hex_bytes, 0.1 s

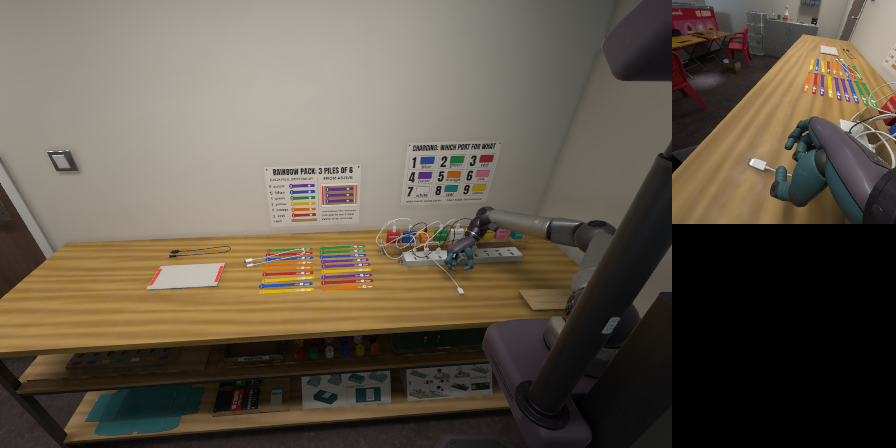R 461 762 903, 2 87 -50, -100 0 -3, 15, tips 17 26 106, 17 68 108, 6 44 74, -10 40 66, -22 39 59. Base. Camera 823, 0 52 85, 100 0 0

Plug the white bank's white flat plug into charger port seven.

7FB803802800800800D6F800800800800800800800800800800800800800800800800800800
